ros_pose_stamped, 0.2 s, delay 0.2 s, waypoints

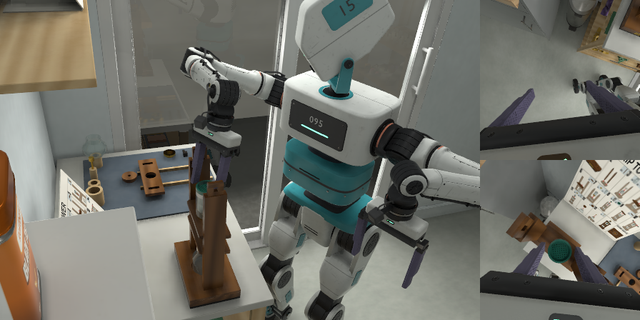R 506 -75 340, 24 1 -97, 7 -100 0, 72. L 329 369 267, 0 0 -100, 0 -100 0, 128. Base. Camera 1129 647 1042, -60 -58 -54, -72 69 5
right_pose: {position: {x: 0.5057, y: -0.0753, z: 0.3397}, orientation: {x: -0.992, y: -0.034, z: -0.120, w: 0.003}}
right_gripper: {position: 0.0725}
left_pose: {position: {x: 0.3292, y: 0.3693, z: 0.2669}, orientation: {x: 1.000, y: 0.000, z: 0.000, w: 0.000}}
left_gripper: {position: 0.1280}
base: {forward: 0.0000, left: 0.0000, turn_left: 0.000}

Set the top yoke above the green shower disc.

right_pose: {position: {x: 0.5038, y: -0.0753, z: 0.3572}, orientation: {x: -0.992, y: -0.034, z: -0.119, w: 0.004}}
right_gripper: {position: 0.0815}
left_pose: {position: {x: 0.3292, y: 0.3691, z: 0.2673}, orientation: {x: 1.000, y: 0.000, z: 0.000, w: 0.000}}
